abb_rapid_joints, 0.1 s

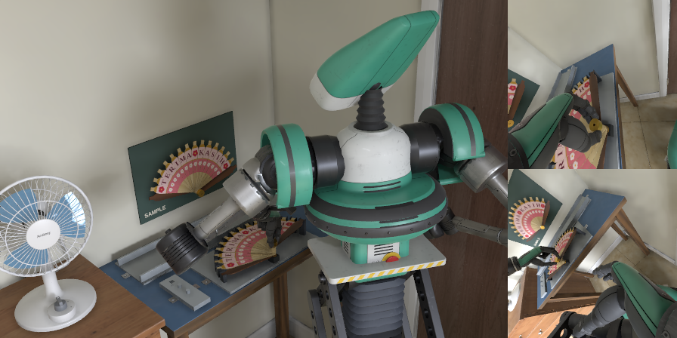R joints -55 24 5 134 80 -49 25, 180 -84 108, -17 96 -23, 85 2 -53, 96, tips 15 -12 123, 21 106 124, 4 106 125, -13 107 122, -28 104 102. L joints -8 57 -25 131 31 -54 20, 342 175 75, -1 1 -100, -87 50 1, 18, tips 15 -31 124, 24 -64 125, 6 -63 125, -10 -41 57, -21 -41 52. Torso joints 338. Base. Camera -1118 473 1015, 89 -16 -42, -20 -98 -6
T_ROB_R: MoveAbsJ [-55.1,23.6,4.7,133.7,79.9,-48.9,25.3], vmax, fine, tool0;
T_ROB_R: g_MoveTo 96.0;
T_ROB_R: Set_thumb [14.9,-12.1,123.1];
T_ROB_R: Set_index [21.1,105.7,124.2];
T_ROB_R: Set_middle [3.9,106.4,125.3];
T_ROB_R: Set_ring [-12.5,106.7,121.6];
T_ROB_R: Set_little [-28.2,104.4,102.2];
T_ROB_L: MoveAbsJ [-7.6,56.6,-24.5,130.6,30.7,-53.9,19.8], vmax, fine, tool0;
T_ROB_L: g_MoveTo 17.6;
T_ROB_L: Set_thumb [15.5,-30.8,124.1];
T_ROB_L: Set_index [23.7,-63.6,125.5];
T_ROB_L: Set_middle [6.4,-63.2,125.3];
T_ROB_L: Set_ring [-9.5,-41.5,56.7];
T_ROB_L: Set_little [-21.4,-40.7,51.7];
Set_torso [337.7];
Set_base [0.0,0.0,0.0];

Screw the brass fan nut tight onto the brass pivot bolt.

T_ROB_R: MoveAbsJ [-55.2,23.6,4.8,133.7,79.9,-48.9,25.3], vmax, fine, tool0;
T_ROB_R: Set_index [21.1,105.6,124.2];
T_ROB_R: Set_ring [-12.6,106.7,121.6];
T_ROB_L: MoveAbsJ [4.1,64.2,-32.3,123.8,60.6,-46.5,-14.5], vmax, fine, tool0;
T_ROB_L: g_MoveTo 3.0;
T_ROB_L: Set_thumb [16.4,-46.9,119.0];
T_ROB_L: Set_index [22.1,-55.6,123.2];
T_ROB_L: Set_middle [6.2,-55.3,122.3];
T_ROB_L: Set_ring [-10.0,-42.0,56.2];
T_ROB_L: Set_little [-21.3,-41.5,50.9];
Set_base [-0.2,0.0,0.0];
